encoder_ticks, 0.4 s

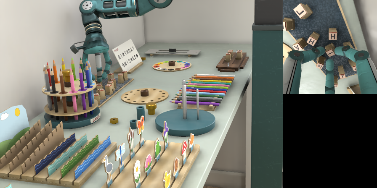R joints -9 25 63 38 -101 73, 474 127 54, 0 0 -100, 49 -87 0, 26, tips 0 -22 152, 18 11 152, -18 11 152. Torso joints 812. Base. Camera -179 1640 515, 30 -90 -31, -95 -29 -6
1949,2329,2765,2478,895,2874,26,0,-22,152,18,11,152,-18,11,152,812,0,0,2048

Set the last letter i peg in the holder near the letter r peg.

1951,2337,2722,2473,918,2846,28,0,-22,152,19,11,152,-18,11,152,812,0,0,2048
